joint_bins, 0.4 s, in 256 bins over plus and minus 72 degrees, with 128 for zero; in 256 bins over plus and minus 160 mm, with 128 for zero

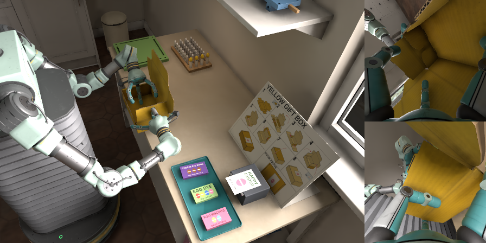R joints 30 30 -29 75 150 -85 117, 508 -92 109, 4 100 -5, 0 -5 -100, 142, tips 0 23 109, 97 56 127, -97 56 127. L joints 32 -3 1 87 111 -138 -15, 505 -4 95, -5 -84 -54, 5 53 -84, 139, tips 0 106 130, 55 -31 146, -55 -32 147. Torso joints 324. Base. Camera 223 -961 1036, 31 60 -74, 90 -44 2

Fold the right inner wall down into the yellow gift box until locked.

128 128 127 132 126 131 130 254 128 128 128 128 128 128 128 128 128 128 128 128 128 128 128 128 254 128 129 127 128 128 128 128 128 128 128 128 128 128
